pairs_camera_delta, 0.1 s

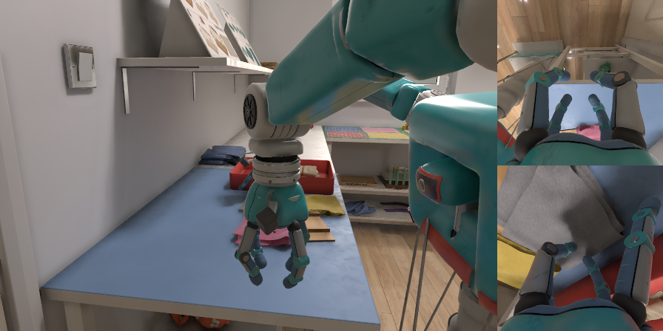R 65 77 1087, 6 97 23, 18 -24 96, 17, tips 0 -15 123, 92 0 112, 0 15 123, -93 0 111. L 35 141 469, 0 97 24, -82 14 -55, 43, tips 0 29 123, 28 0 123, 0 -28 123, -28 0 123. Base. Camera 371, 0 -97 -24

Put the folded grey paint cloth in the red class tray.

R: position x=+0 y=+11 z=+4 rotation rx=+0.0 ry=+0.0 rz=+0.0 grip=-1 thumb thumb_x=+0 thumb_y=+1 thumb_z=+0 index index_x=+4 index_y=+0 index_z=-4 middle middle_x=+0 middle_y=+0 middle_z=+0 ring ring_x=-3 ring_y=+0 ring_z=-3 | L: position x=+0 y=+0 z=+0 grip=+1 thumb thumb_x=+0 thumb_y=+1 thumb_z=+0 index index_x=+0 index_y=+0 index_z=+0 middle middle_x=+0 middle_y=-1 middle_z=+0 ring ring_x=+0 ring_y=+0 ring_z=+0 | base forward=+0 left=+0 turn_left=+0.0
